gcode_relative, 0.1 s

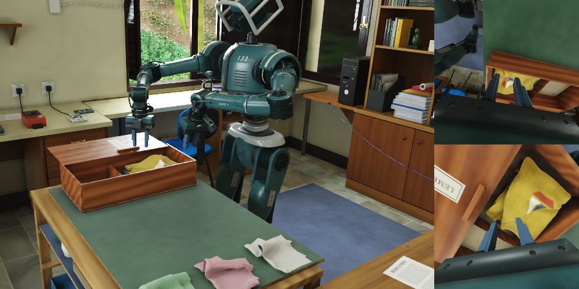R 504 -111 177, 1 0 -100, -75 66 -1, 38. L 398 107 221, 0 -35 -94, 100 0 0, 29. Base. Camera 1238 1459 764, -55 -77 -32, -82 57 3

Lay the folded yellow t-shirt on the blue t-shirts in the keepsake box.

T1 G91 G1 X2.4 Y1.2 Z-3.7 A0.0 B0.0 C-3.8 S38.4
